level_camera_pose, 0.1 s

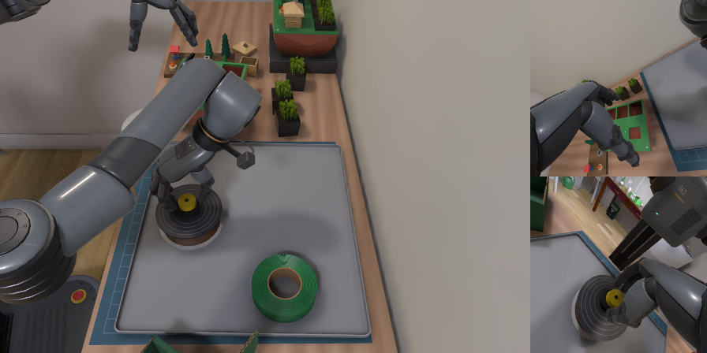R -139 585 445, -1 100 1, -96 0 -27, 43, tips 17 17 123, 26 76 124, 6 76 124, -15 77 121. L -199 420 716, 0 100 0, -96 0 -28, 96, tips 17 13 122, 29 -106 123, 6 -107 125, -18 -107 121. Camera 670, 1 76 65, 100 -2 0
R465646361499600501404500473043t500500500i500500500m500500500r500500500 L450605429500600500404500472096t500500500i500500500m500500500r500500500

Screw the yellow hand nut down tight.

R465646361500600500425500434042
